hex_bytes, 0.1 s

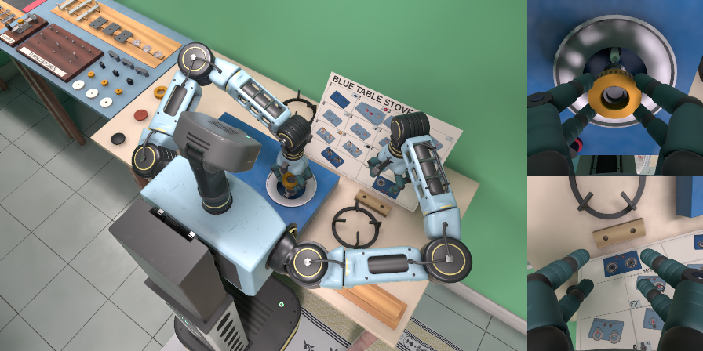R 313 955 579, 0 100 0, -63 0 78, 50, tips 19 -33 131, 19 33 131, -19 33 131, -19 -33 131. L 51 1014 618, 0 100 -1, 81 0 -59, 37, tips 19 26 131, 19 -27 131, -19 -27 131, -19 27 131. Base. Camera 1120, -3 85 53, 100 3 0

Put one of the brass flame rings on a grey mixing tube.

8008008008008008008E68008008008008008008008008008008008007FE80180B800800800CCF8028318097FA7B38137FA7AD8147FA84D813800800800
